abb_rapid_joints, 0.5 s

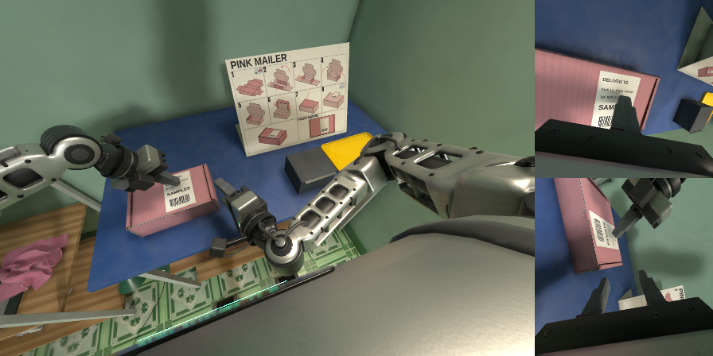R joints 53 28 -113 130 -37 -88 9, 350 5 901, 89 38 -25, 26 2 96, 50. L joints 67 51 -81 107 80 -60 59, 447 127 872, 16 -41 -90, 5 -91 42, 0. Torso joints 411. Base. Head -19 55. Camera 108 -24 1273, 54 -19 -82, -33 -95 0
T_ROB_R: MoveAbsJ [52.5,27.5,-112.7,130.4,-36.8,-87.9,9.0], vmax, fine, tool0;
T_ROB_R: g_MoveTo 50.1;
T_ROB_L: MoveAbsJ [67.0,50.7,-81.3,107.4,79.8,-60.2,59.0], vmax, fine, tool0;
T_ROB_L: g_MoveTo 0.0;
Set_torso [410.7];
Set_base [0.0,0.0,0.0];
Set_head [-19.1,55.0];

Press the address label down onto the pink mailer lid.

T_ROB_R: MoveAbsJ [53.3,31.3,-113.7,132.8,-38.0,-86.9,9.7], vmax, fine, tool0;
T_ROB_L: MoveAbsJ [65.0,51.9,-82.1,110.1,77.1,-58.6,60.9], vmax, fine, tool0;
Set_base [0.0,0.1,0.0];
Set_head [-19.0,54.9];
